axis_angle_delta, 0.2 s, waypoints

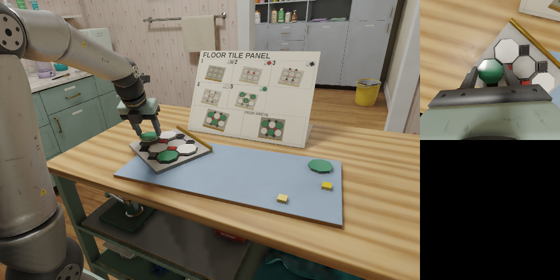R 492 130 63, 33 10 -94, 30 -96 1, 57. Camera -94 -420 411, 78 43 -45, 46 -89 -7

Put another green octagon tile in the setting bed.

position: 0.0 0.0 -0.6; rotation: 0.81 0.59 -0.07 0.2; gripper: 3.7
